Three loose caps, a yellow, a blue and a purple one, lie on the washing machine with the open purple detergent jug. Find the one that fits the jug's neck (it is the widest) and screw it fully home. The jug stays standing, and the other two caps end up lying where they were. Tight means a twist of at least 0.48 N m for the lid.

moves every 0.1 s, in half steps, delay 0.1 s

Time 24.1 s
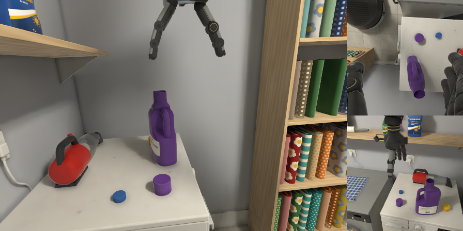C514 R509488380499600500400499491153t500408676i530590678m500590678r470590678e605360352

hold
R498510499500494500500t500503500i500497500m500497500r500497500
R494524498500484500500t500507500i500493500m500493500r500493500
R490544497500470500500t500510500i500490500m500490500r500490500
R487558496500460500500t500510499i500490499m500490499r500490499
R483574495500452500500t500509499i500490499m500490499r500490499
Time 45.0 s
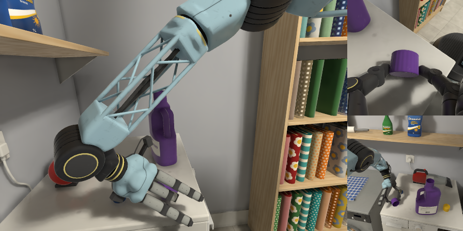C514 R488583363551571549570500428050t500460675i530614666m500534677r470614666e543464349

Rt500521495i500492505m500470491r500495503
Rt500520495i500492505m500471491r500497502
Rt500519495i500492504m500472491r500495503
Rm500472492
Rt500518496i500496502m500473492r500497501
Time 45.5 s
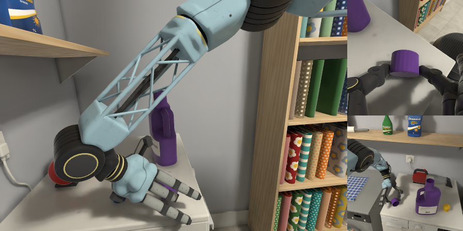C514 R488583363551571549570500428051t500461675i530603673m500534678r470607670e543464349

R500496500i500495502r500498501
R500482500494500506500r500497501
R502466501488500513500m500474492r500496502
R505460506481500521500
R508468507475500526500r500496502
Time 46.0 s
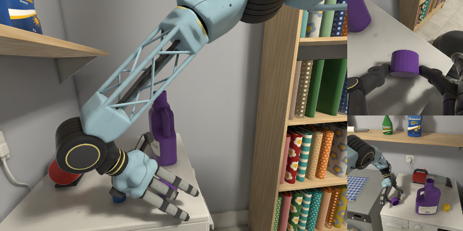C514 R488580363548574547570500428051t500461675i530595676m500535678r470600674e544458352

R507480511469502532500
R508490513463502537500e556410614
R510496514460502540500
R510498514458500541500
R508498513458500541500
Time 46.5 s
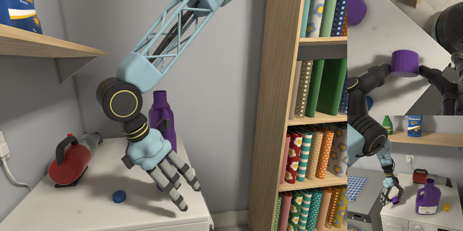C514 R489576366524594524570501428051t500461675i530595676m500535678r470596676e555435375

R510498514458500541500
R510500514458500541500
R510502514460500540500
R508502513461500538500e586516613
R509502511463500539500
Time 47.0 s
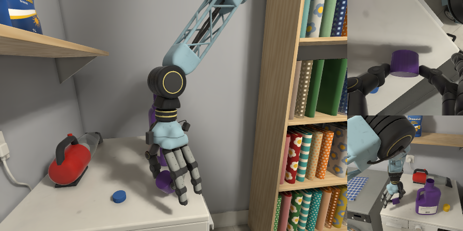C514 R490576368494600494570500428051t500461675i530595676m500535678r470596676e574426403

R508504513463500537500
R508504513466500535500
R507506513466500533500
R506508508469500530500
R504516508475500526500
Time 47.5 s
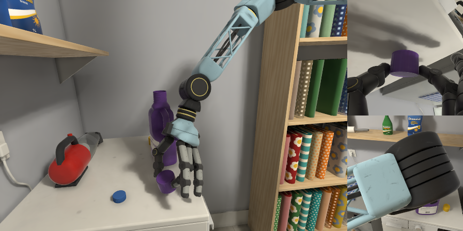C514 R492577370463586464570500428051t500461675i530595676m500535678r470596676e596440430

R502524507480500523500
R501530503484500516500
R501528503488502511500t500517496m500475493r500499500
R500518500t500508499m500488498
R501510498t500499500m500499500r500501500
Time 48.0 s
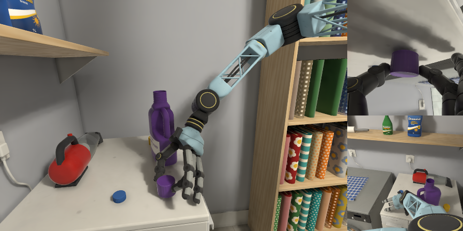C514 R492582371450572451570500428051t500461675i530595676m500535678r470596676e614468444

R500502500499500502500m500501500r500501500
R502502501t500499500
hold
Rt500499500m500500499
Rt500494500i500504498m500505500r500503498
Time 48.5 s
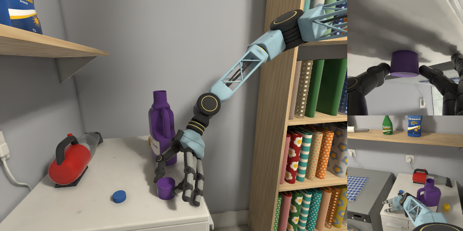C514 R492583371449571451569500428055t500459676i530595676m500537678r470597676e616471444

Rt500490500i500513494m500511500r500515491
Rt500490500i500519489m500511500r500520487
Rt500495500i500520487m500506500
Rt500499500i500516489r500513490
Ri500511491r500509494
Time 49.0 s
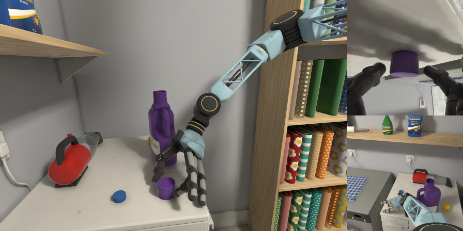C514 R492583371449571451569500428074t500450676i530609669m500547678r470612667e616471444

Ri500506495r500506495
Ri500504497r500504497
R500500500
hold
hold
R501496498501500498500
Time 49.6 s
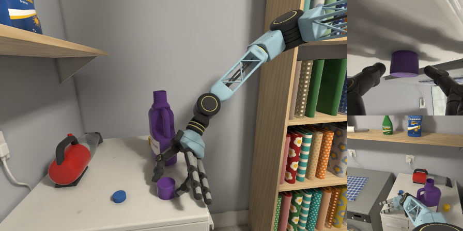C514 R492583371449571451570500428075t500450676i530625657m500547678r470625657e616471444

R502488501503500497500
R502482501506502494500
R503474503509504490500
R504468501510506488500
R505464504512506489500
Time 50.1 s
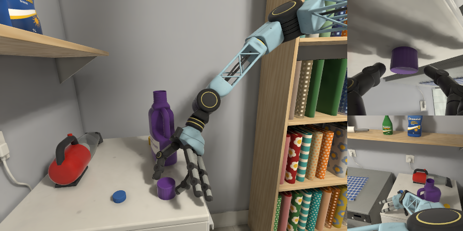C514 R493580371451574454568500427075t500450676i530625657m500547678r470624657e611460442

R505468504510504488500
R501476503507502492500
R501490503504500495500
hold
hold
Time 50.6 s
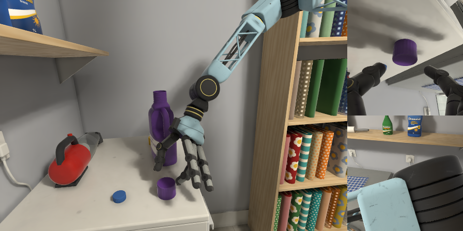C514 R493574372456581461566500425075t500450676i530625657m500547678r470624657e604442435

hold
Rt500497501i500498502m500503501r500498502
Rt500486504i500489508m500513503r500490508
Rt500474504i500481514m500523503r500478515
Rt500465500i500472517m500535500r500476516
Rt500469497i500476513m500526498r500476513
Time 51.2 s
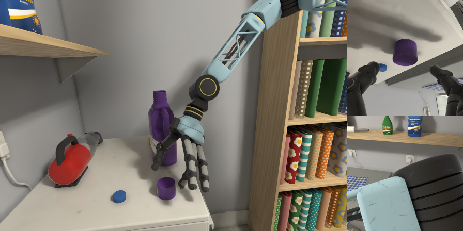C514 R493574372456581461566500425110t500432680i530611667m500565681r470610668e603442435

Rt500480496m500516497
Rt500491497m500509498
hold
Rt500499499m500501499
R501500498501502496500t500503500i500495501m500495500r500496500
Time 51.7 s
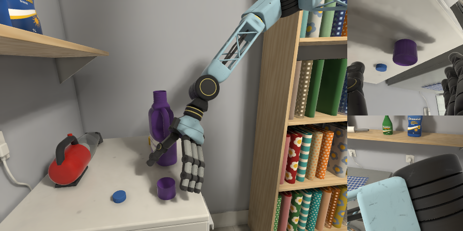C514 R493574372456581461566500425153t500408676i530591678m500591678r470591678e603442435

R501498498504506493500t500507500i500492500m500492500r500492500
R497496495507508490500t500510500i500490500m500491500r500490500
R497496495509510484500t500510499i500490499m500490499r500490499
R497496495510510480500t500509500i500490500m500490500r500490500
R495494496513512479500t500507500i500490500m500490500r500490500
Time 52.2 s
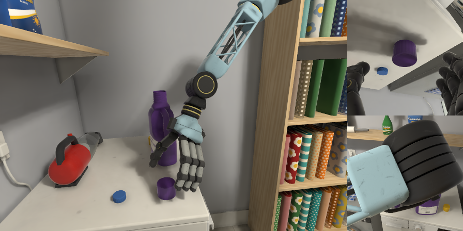C514 R493573372461586467561498421134t500419676i530577678m500576678r470577678e596433428

R495494494513514479500t500507500i500490500m500489500r500490500
R495494496513514479500t500507499i500489500m500489500r500489500
R495494496513512479500t500507499i500489500m500489500r500489500
R495494496513512479500t500508499i500488500m500489500r500489500
R495494494513512479500t500508500i500488500m500489500r500489500
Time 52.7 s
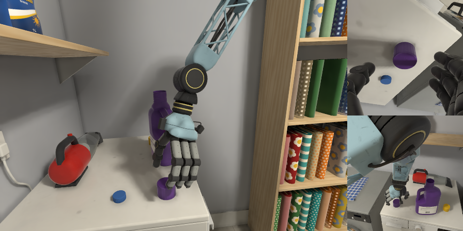C514 R492573371472594479552496415110t500429676i530563678m500562678r470563678e583420410

R495496494515514480500t500509500i500489500m500490500r500489500
R495494494515514480500t500510500i500495500m500495500r500495500
R495494494513512479500t500510500i500496500m500496500r500496500
R497496497511512478500t500511500m500498500
R497496497510510480500t500501500i500497500m500497500r500497500
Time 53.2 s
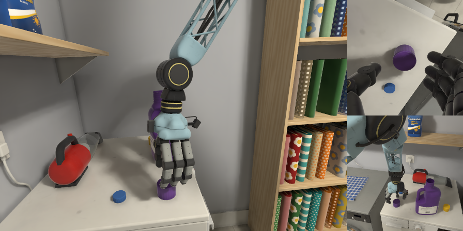C514 R491571370490599493541498409084t500442676i530550678m500549678r470550678e573416395

R495498496511510485500t500510499i500493499m500493499r500492499
R497498497508508488500t500502500i500499500m500500499r500499500
R499498497504504493500t500503500m500501500r500499500
Rt500501500i500503500m500503500r500503500
Rt500501500i500502500r500502500
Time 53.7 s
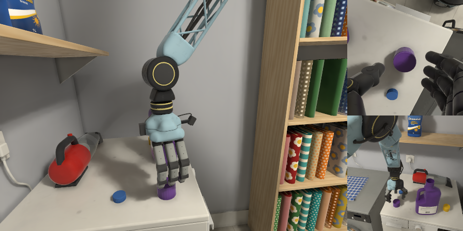C514 R491571370500600499534499406076t500448676i530547678m500547678r470546678e568417388

Rm500501500
hold
R500504500t500502500i500498500m500498500r500498500
R500522500t500501500i500499500m500499500r500499500
R500540500t500507500i500496500m500496500r500496500
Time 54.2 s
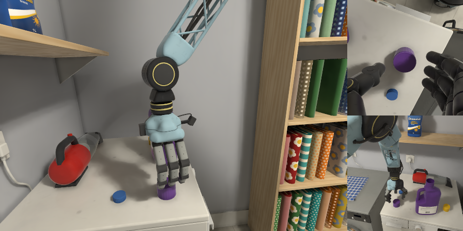C514 R491571370500600500534500406075t500450676i530547678m500547678r470547678e567417387

R500546500t500502500i500498500m500498500r500498500
R500542500t500504500i500496500m500496500r500496500
R500534500t500505500i500495500m500495500r500495500
R500524500i500495500r500495500
R501514498t500505500i500495500m500495500r500495500
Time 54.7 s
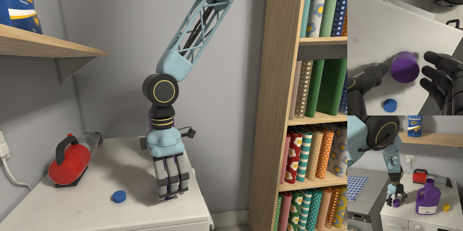C514 R490582370500600500534500406064t500455676i530542678m500542678r470542678e564425387

Rt500505500i500495500m500495500r500495500
Rt500505500i500495500m500495500r500495500
Rt500505500i500495500m500495500r500495500
Rt500500499i500495500m500501500r500495500
Rt500499500i500495500r500495500
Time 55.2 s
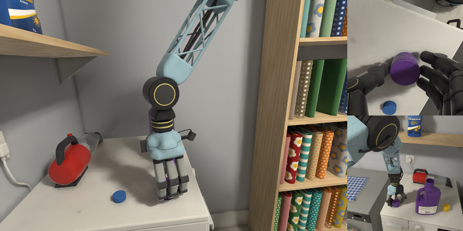C514 R490583369500600500534500406055t500460676i530535678m500538678r470535678e563426387

Ri500495500r500495500
R500494500i500495500r500495500
R500476500i500495500r500495500
R499452502i500495500r500495500
R500428506i500495500r500495500
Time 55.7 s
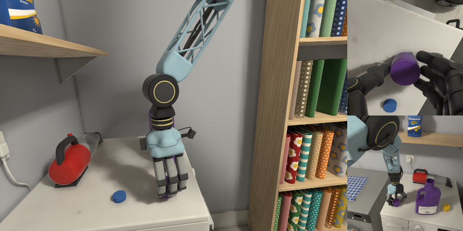C514 R490580369500600500534500406057t500459676i530528678m500539678r470528678e564424387

R499414510i500495500r500495500
R498400518i500495500r500495500
R497394524501502498500i500495500r500495500
R495388530i500499500r500495500
R494390532i500501500r500495500
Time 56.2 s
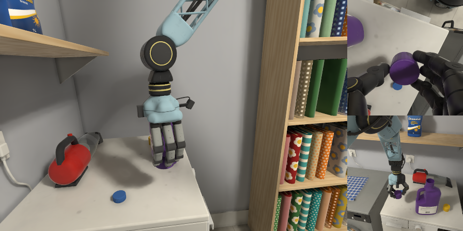C514 R490559373499600500534500406057t500459676i530522678m500539678r470522678e572410389

R494390534t500509499i500496499m500496500r500497499
R493392536t500520496i500490497m500490499r500492497
R493390536t500529491i500485495m500486497r500487494
R493392536
R494392540t500527491i500483494m500485496r500486495
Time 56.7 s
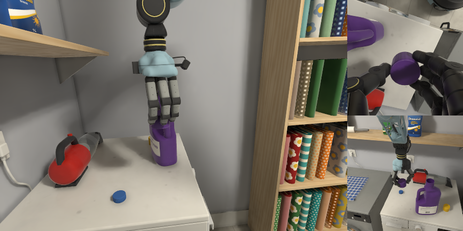C514 R488528382500600500534500406051t500462675i530522678m500537678r470519677e583396391

R492398546t500526492
R489408562
R487422575
R485442588
R485462588
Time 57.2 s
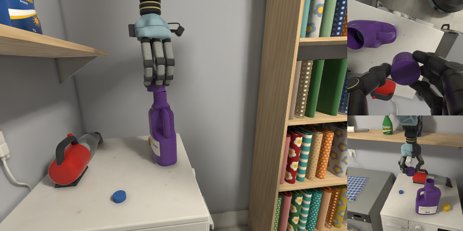C514 R485505397500600500534500406051t500463675i530522678m500537678r470517677e591390393

R486482584
R487496575
R490502564i500482494m500484497r500489496
R493502548
R496500526
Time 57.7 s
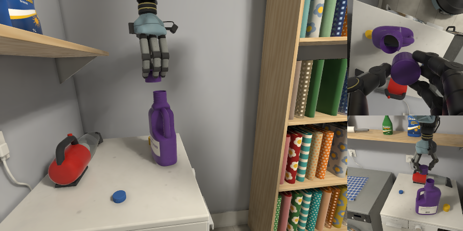C514 R482501415501600500534500406051t500463675i530521678m500537678r470516677e590396399

hold
hold
hold
hold
R504508508505500497500
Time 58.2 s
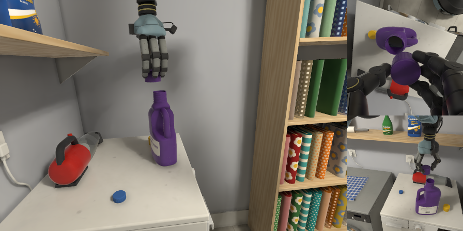C514 R481502418500600500534500406051t500463675i530521678m500537678r470517677e590397400

R508518515512500495500
R510528520516500490500
R512530523518500489500
R512528523518500491500
R511526518515500492500
